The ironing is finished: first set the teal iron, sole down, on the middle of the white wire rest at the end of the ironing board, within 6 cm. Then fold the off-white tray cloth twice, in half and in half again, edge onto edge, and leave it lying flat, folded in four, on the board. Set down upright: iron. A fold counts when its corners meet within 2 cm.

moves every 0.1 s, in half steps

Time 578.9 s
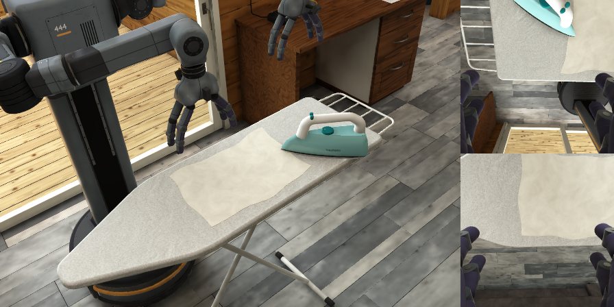C539 R469682494500600500580500560152t522413676i522587676m478587676r478413676e362631483 L544669586500600500420500440151t522588676i522412676m478412676r478588676e485623672

Lt500499500i500501500m500501500r500499500
L500502496501498498500t500491500i500509500m500509500r500491500
L502508487502492496500t500488500i500512500m500512500r500488500
L505514476503486493500t500489500i500511500m500511500r500489500
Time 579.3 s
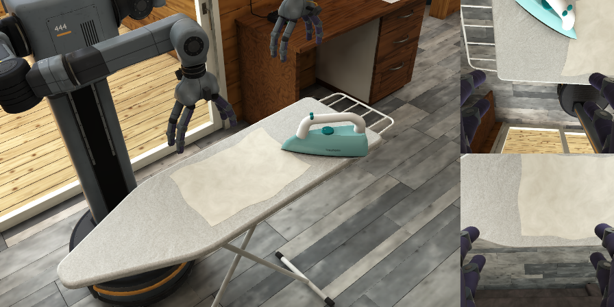C539 R470682494500600500580500560152t522413676i522587676m478587676r478413676e363631483 L544670585502600501422502437135t522577676i522423676m478423676r478577676e485621672

L508520466506480487500t500493500i500511500m500511500r500489500
L508526457507474486500t500495500i500511500m500511500r500489500
L510530452505472485500t500495500i500511500m500511500r500489500
L513530451506472483500t500494500i500511500m500511500r500489500
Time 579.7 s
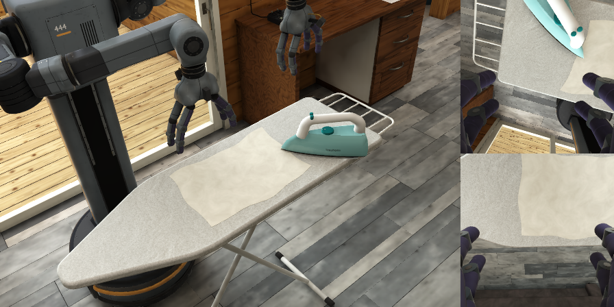C539 R469682494500600500580500560152t522413676i522587676m478587676r478413676e363631483 L547676575512599508437514424114t522569676i522436676m478436676r478564676e486609663

L512530452506470483500t500493500i500511500m500511500r500489500
L510530452506470483500t500492500i500511500m500511500r500489500
L510530452506472483500t500491500i500512500m500512500r500488500
L512530452506472483500t500491500i500505500m500505500r500495500
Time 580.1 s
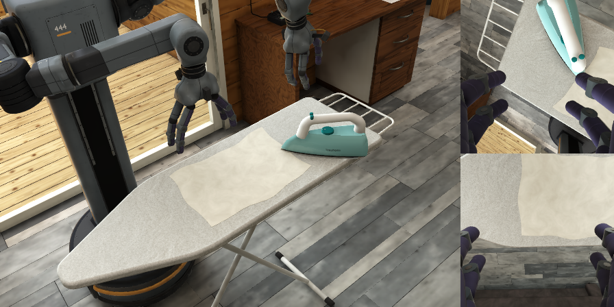C539 R470682494500600500580500560152t522413676i522587676m478587676r478413676e363631483 L550683565521596518458526413090t522559676i522450676m478450676r478550676e487599647

L512530452505472485500t500491500i500505500m500505500r500495500
L512528452505472485500t500491500
L512530452506472483500t500500499i500506499m500506499r500494499
L513530455506472483500t500491499i500520497m500520497r500480497
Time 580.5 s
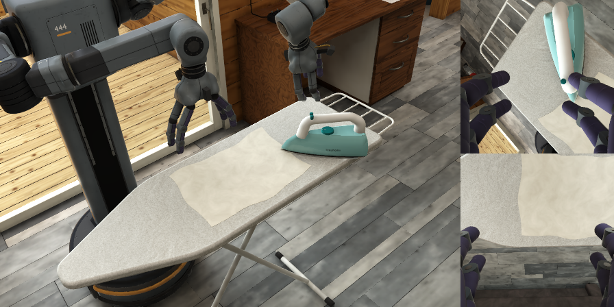C539 R470682494500600500580500560152t522413676i522587676m478587676r478413676e362631483 L553690555527592529482534408077t522551676i522455676m478455676r478545676e488596627

L514530458506472483500t500493500i500505500m500505500r500495500
L520536454503480488500t500496500i500504500m500504500r500496500
L529544445t500485497i500518496m500518496r500482496
L531542450501500498500t500496500i500498501m500498501r500502501
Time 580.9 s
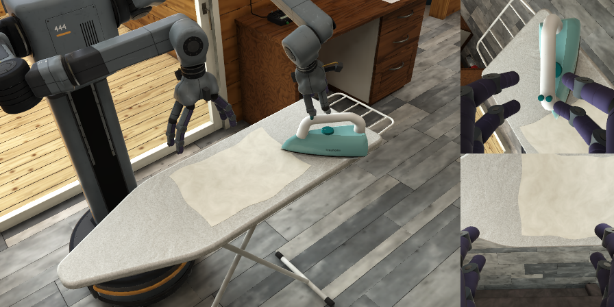C539 R469682494500600500580500560152t522413676i522587676m478587676r478413676e362631483 L558698544528589535496538407047t522537674i522471673m478471673r478529673e488601608

L526532466t500493500i500505500m500505500r500495500
L516518481t500503501i500489502m500489502r500511502
Lt500502501m500493501
L500498500
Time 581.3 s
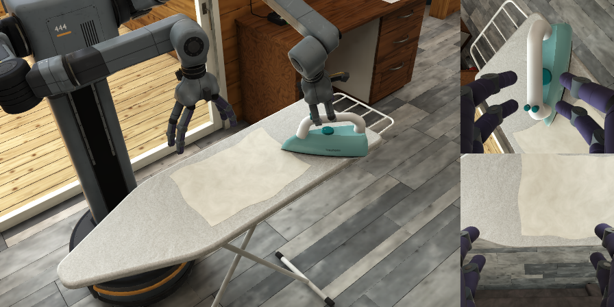C539 R470682494500600500580500560152t522413676i522587676m478587676r478413676e363631483 L561702540529589535496538408057t522539676i522462676m478462676r478538676e488606601

hold
Lt500499500i500500501m500501500r500499500
L504510506t500497500i500504500m500504500r500496500
L508528515t500493498i500510498m500510498r500491498
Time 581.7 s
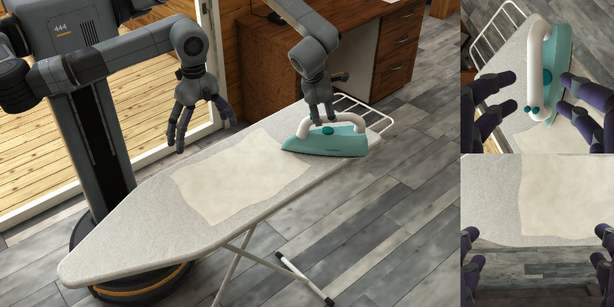C539 R469682494500600500580500560152t522413676i522587676m478587676r478413676e362631483 L561704541529589535495538408055t522538676i522463676m478463676r478536676e488606601

L513542524t500499500i500501500m500501500r500500501
L515546525500498500500i500497500m500497500e511524510
L515546523i500495501r500504501
L515544519
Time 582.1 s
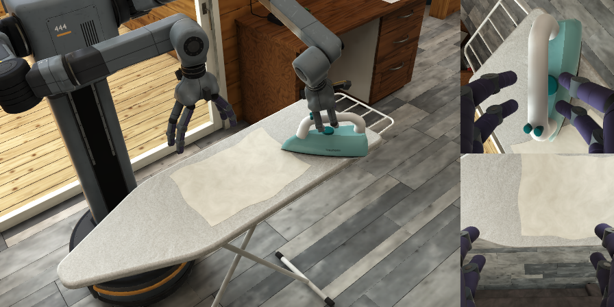C539 R470682494500600500580500560152t522413676i522587676m478587676r478413676e362631483 L565714547529589535496538408055t522537676i522463676m478463676r478537676e490611603

L513540515
L511534514
L508522511
L502508505
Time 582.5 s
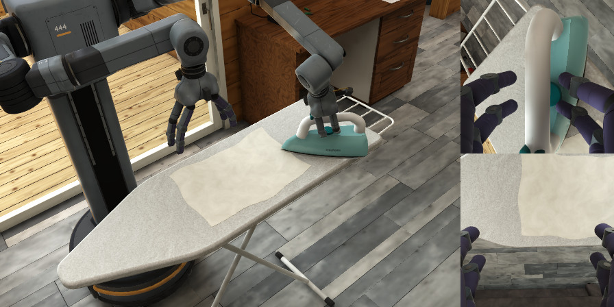C539 R470682494500600500580500560152t522413676i522587676m478587676r478413676e362631483 L567720549529589535496538408055t522537676i522463676m478462676r478537676e491615602

L499502502
hold
Lt500499500i500501500
L500500500495498506500t500495500i500505500m500504500
L498500499486496515500
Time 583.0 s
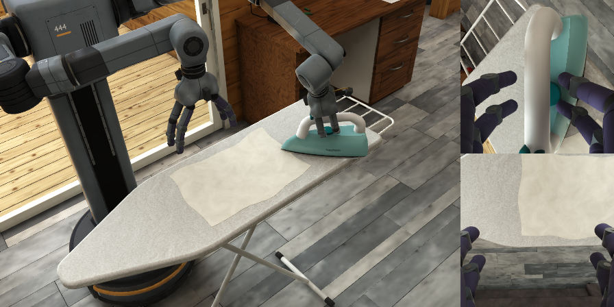C539 R469682494500600500580500560152t522413676i522587676m478587676r478413676e363631483 L567720549528589535496537407054t522537676i522463676m478463676r478538676e492615603

L498498499481494522500i500504500m500504500e508506524
L500498500480494524500t500497499i500504499m500504499r500494499e505502513
L500498500486494515500t500492498i500512497m500511498r500486497
Lt500499500i500501500m500501500r500499500
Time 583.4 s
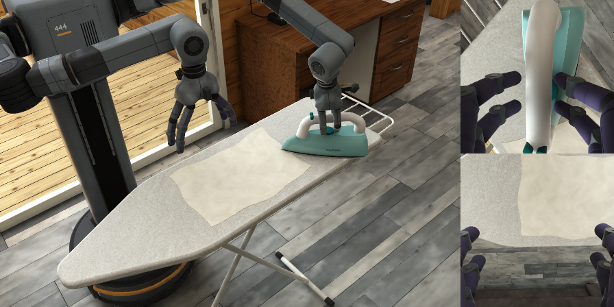C539 R470682494500600500580500560152t522413676i522587676m478587676r478413676e363631483 L566721549512597523496523403039t522529675i522471675m478470675r478532675e493616607

L497500496499500502500t500503501i500497501m500498501r500500501
Lt500502501i500497501m500498501
Lt500496501i500503501m500503501r500496501
Lt500495500
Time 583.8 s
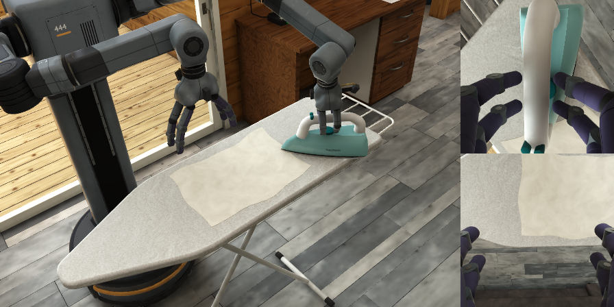C539 R469682494500600500580500560152t522413676i522587676m478587676r478413676e362631483 L566721548511597522496523403039t522529676i522471676m478470676r478531676e493617607

Lt500495500i500504500m500504500r500495500
L500498500t500494500i500505500m500505500r500494500
Li500505500m500505500r500494500
Lt500495500i500505500m500505500r500495500
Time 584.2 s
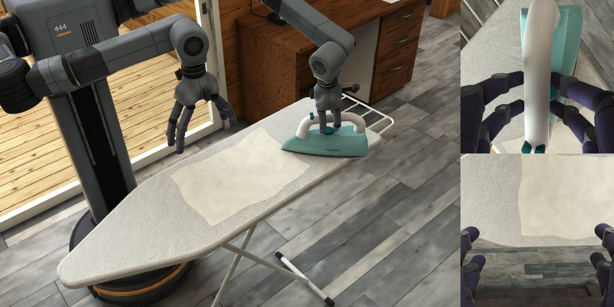C539 R470682494500600500580500560152t522413676i522587676m478587676r478413676e363631483 L566721548511597522496523403028t522523676i522476676m478475676r478525676e493617607

Lt500495500i500505500m500505500r500494500
Lt500495500i500505500m500505500r500494500
Lt500495500i500505500m500505500r500494500
Lt500495500i500505500m500505500r500494500
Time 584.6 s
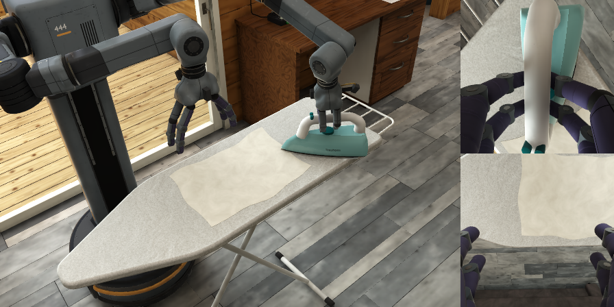C539 R470682494500600500580500560152t522413676i522587676m478587676r478413676e363631483 L566721548511597522496523403014t522516676i522482676m478482676r478518676e493617607

Lt500495500i500505500m500505500r500494500
Lt500500499i500505500m500505500r500494500
Li500505500m500505500r500494500
Lt500501500i500505500m500505500r500494500
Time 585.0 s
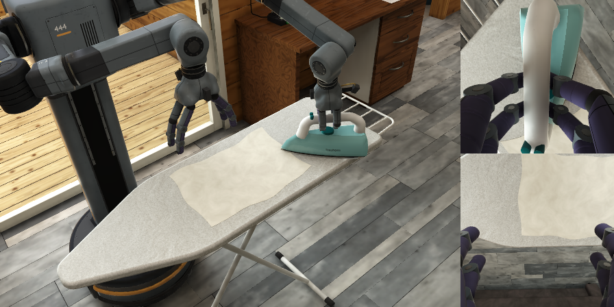C539 R470682494500600500580500560152t522413676i522587676m478587676r478413676e363631483 L566721548511597522496523403007t522514676i522488676m478487676r478511676e493617607

Li500506500m500505500r500495500
Li500501500m500505500
Lt500492497i500511495m500510496r500489495
Lt500481490i500526485m500525485r500473484
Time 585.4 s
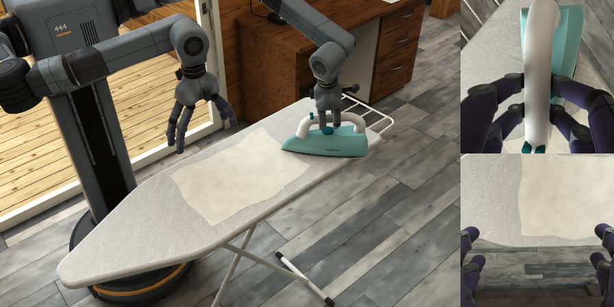C539 R470682494500600500580500560152t522413676i522587676m478587676r478413676e363631483 L566721548511597522496523403001t522513676i522492676m478492676r478507676e493617607

Lt500472484i500539474m500538474r500460472
L498496499498500499500t500473484i500539474m500539473r500459471
L498478499t500475486i500536476
L498456499i500536475r500460472
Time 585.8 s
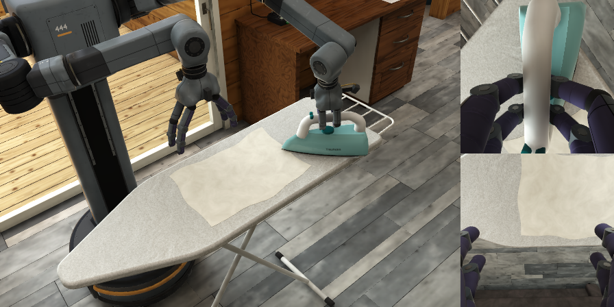C539 R470682494500600500580500560152t522413676i522587676m478587676r478413676e363631483 L566720548511597522496523403000t522509673i522496674m478493675r478505675e493617608

L504442506499502497500
L511434519501508498500
L520446536500516500500
L534468554500524500500t500501501i500502500m500504499r500495498
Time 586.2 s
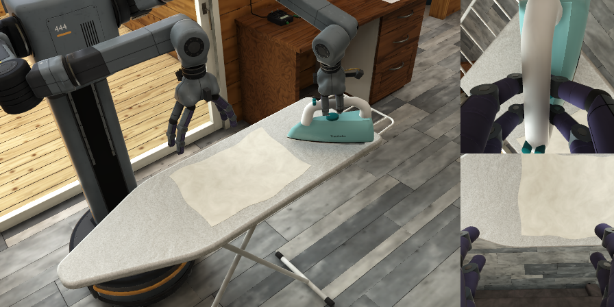C539 R470682494500600500580500560152t522413676i522587676m478587676r478413676e363631483 L570710554513597521487523403000t522509673i522496674m478494675r478505675e493611613

L543488567500528500500t500490496i500518491m500520490r500479489
L545492568498530499500t500479489i500532480m500534479r500464477
L543492567498530499500t500473485i500537474m500540473r500458471
L541492567501530498500i500537474m500540473r500458471
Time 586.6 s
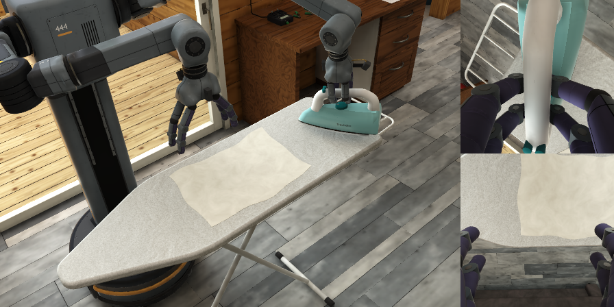C539 R470682494500600500580500560152t522413676i522587676m478587676r478413676e363631483 L580711568517597518468522408000t522510674i522497674m478494675r478506675e494612624

L540492568501530498500t500474485
L541490567498530499500
L543490567498528499500
L543492567501528498500
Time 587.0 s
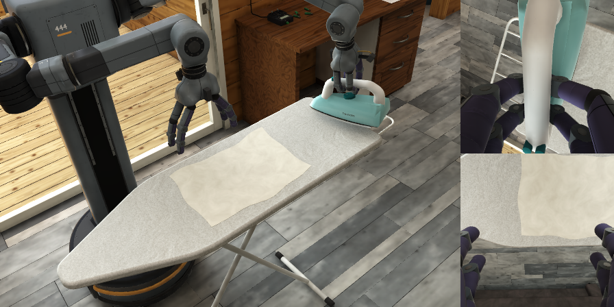C539 R470682494500600500580500560152t522413676i522587676m478587676r478413676e362631483 L591711585521597513446522419000t522510674i522497674m478494675r478506675e495614634

L543492567501530498500
L543492567498530499500
L541492567498530499500
L539494566499530497500
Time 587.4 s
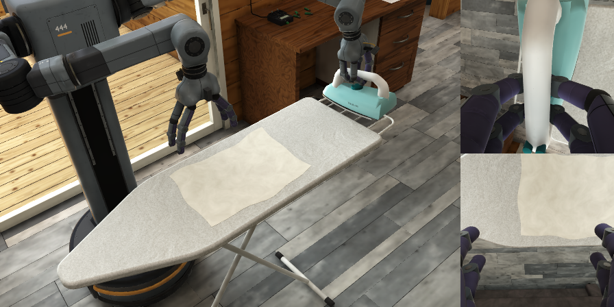C539 R470682494500600500580500560152t522413676i522587676m478587676r478413676e363631483 L602712600523597507428522434000t522510674i522497674m478494675r478506675e495619642

L532500553501524498500
L520512536500516500500
L509520518
L502524505499502497500
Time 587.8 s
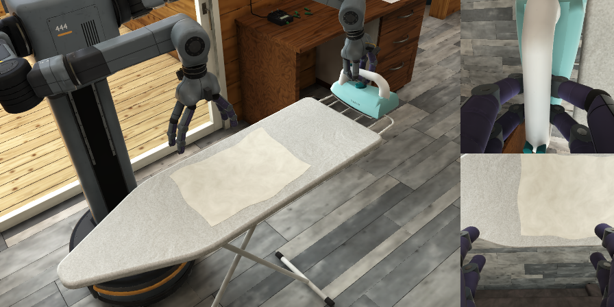C539 R470682494500600500580500560152t522413676i522587676m478587676r478413676e362631483 L607718607524597505422522442000t522510674i522497674m478494675r478506675e496624643

L498512499
L496498500
hold
L494488499
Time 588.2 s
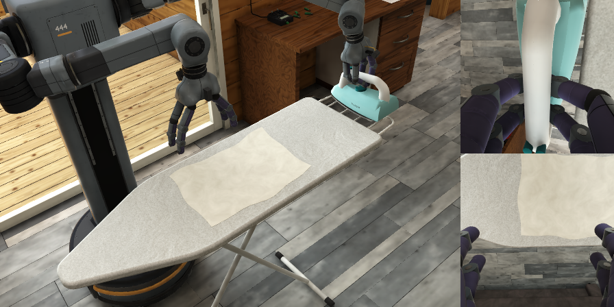C539 R470682494500600500580500560152t522413676i522587676m478587676r478413676e362631483 L607720607525597505422523442000t522510674i522497674m478494675r478506675e496625643

hold
hold
hold
L494484499
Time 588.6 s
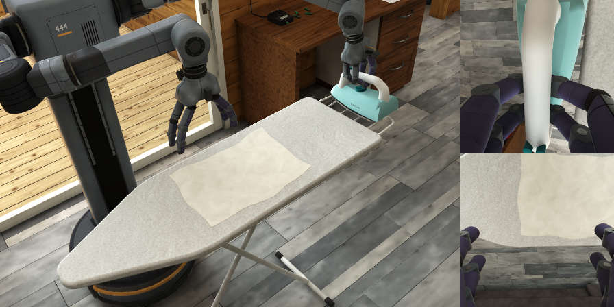C539 R470682494500600500580500560152t522413676i522587676m478587676r478413676e363631483 L607720607525597505422523442000t522510674i522497674m478494675r478506675e496625643

hold
L494484499
hold
hold
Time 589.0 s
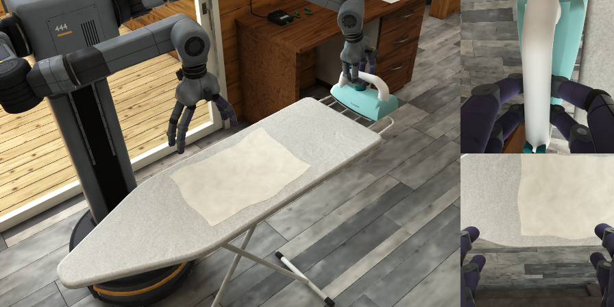C539 R470682494500600500580500560152t522413676i522587676m478587676r478413676e363631483 L606719607525597505422523442000t522510674i522497674m478494675r478506675e496625644

L496500498499500502500e501496489
L496510498
L497514501
L497512501
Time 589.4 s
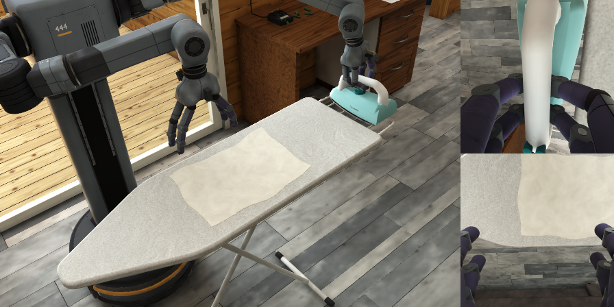C539 R470682494500600500580500560152t522413676i522587676m478587676r478413676e362631483 L606724607523597505422522442000t522510674i522497674m478494675r478506675e496626641

L496510500
L496510500
hold
R496498500 L496496503
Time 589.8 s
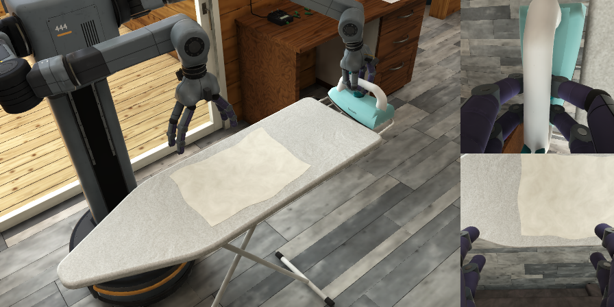C539 R470682494500600500580500560152t522413676i522587676m478587676r478413676e362631483 L606727607523597506422522442000t522510674i522497674m478494675r478506676e497627640

hold
hold
L497498501t500486494i500520489m500522489r500477488
Lt500500499i500501500m500501500r500499500
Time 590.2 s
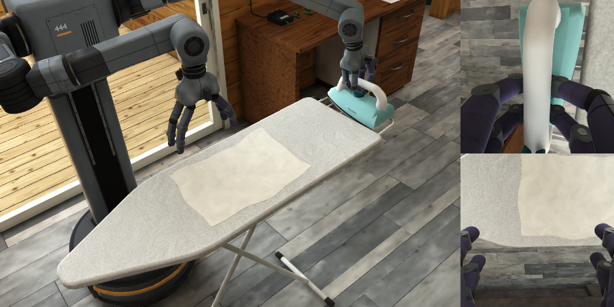C539 R470682494500600500580500560152t522413676i522587676m478587676r478413676e362631483 L606727607524597505422522442000t522510674i522497674m478494675r478506676e497628640

Lt500502500i500499500m500499500r500501500
Lt500504500i500495500m500495500r500504500
Lt500512501i500483500m500486500r500515499
Lt500521501i500471500m500478500r500522499
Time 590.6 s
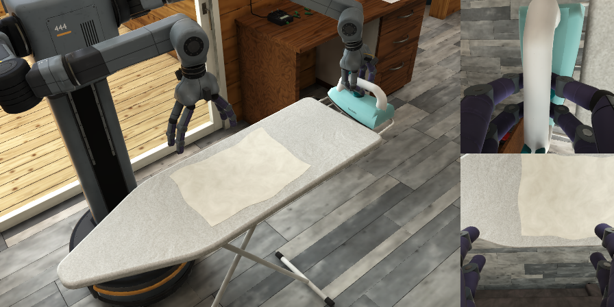C539 R470682494500600500580500560152t522413676i522587676m478587676r478413676e362631483 L606726607524597505422522442007t522516675i522490675m478487676r478512676e497628640

L499500502t500526501i500468501m500473500r500527500
Lt500520500i500477501m500478500r500522500
L500500500t500509500m500486500r500514500
hold
